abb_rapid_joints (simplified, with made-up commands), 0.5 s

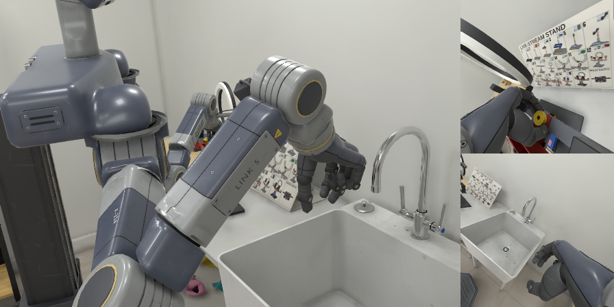R joints 94 82 -51 110 109 -93 -1, 348 -330 494, -7 16 -99, 91 42 0, 35, tips 15 22 124, 23 71 126, 7 72 126, -10 41 66, -21 39 60. L joints 40 31 9 87 -12 -81 6, 413 587 241, -4 1 -100, -52 -85 1, 31, tips 16 -25 124, 24 -71 125, 6 -71 125, -10 -40 62, -21 -39 56. Torso joints 742. Base. Camera 61 -929 828, 23 91 -36, 96 -27 -8
T_ROB_R: MoveAbsJ [93.9,81.6,-50.8,110.1,109.4,-93.4,-1.1], v10, fine, tool0;
T_ROB_R: g_MoveTo 34.6;
T_ROB_R: Set_thumb [15.0,22.0,124.2];
T_ROB_R: Set_index [23.4,71.5,125.6];
T_ROB_R: Set_middle [6.6,71.7,125.7];
T_ROB_R: Set_ring [-9.8,40.5,66.2];
T_ROB_R: Set_little [-21.5,38.9,59.6];
T_ROB_L: MoveAbsJ [40.2,30.8,9.2,86.9,-12.0,-81.4,5.9], v10, fine, tool0;
T_ROB_L: g_MoveTo 31.0;
T_ROB_L: Set_thumb [16.0,-24.6,124.3];
T_ROB_L: Set_index [23.7,-70.7,125.1];
T_ROB_L: Set_middle [6.1,-70.6,125.0];
T_ROB_L: Set_ring [-9.5,-39.5,62.1];
T_ROB_L: Set_little [-20.9,-39.1,55.9];
Set_torso [742.2];
Set_base [0.0,0.0,0.0];

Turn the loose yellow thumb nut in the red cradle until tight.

T_ROB_R: MoveAbsJ [94.0,81.5,-50.7,110.1,109.5,-93.4,-1.1], v10, fine, tool0;
T_ROB_R: g_MoveTo 34.9;
T_ROB_R: Set_thumb [14.8,21.5,124.2];
T_ROB_R: Set_index [23.4,71.4,125.6];
T_ROB_R: Set_middle [6.6,71.8,125.7];
T_ROB_R: Set_ring [-9.9,40.6,65.5];
T_ROB_R: Set_little [-21.3,38.9,59.6];
T_ROB_L: MoveAbsJ [29.2,44.9,12.2,64.5,-46.4,-100.4,68.8], v200, fine, tool0;
T_ROB_L: g_MoveTo 23.8;
T_ROB_L: Set_thumb [14.6,-27.7,124.3];
T_ROB_L: Set_index [23.7,-67.7,125.1];
T_ROB_L: Set_middle [6.1,-66.8,125.0];
T_ROB_L: Set_ring [-9.5,-40.5,66.2];
T_ROB_L: Set_little [-21.1,-39.0,60.0];
Set_base [0.1,-0.2,0.0];
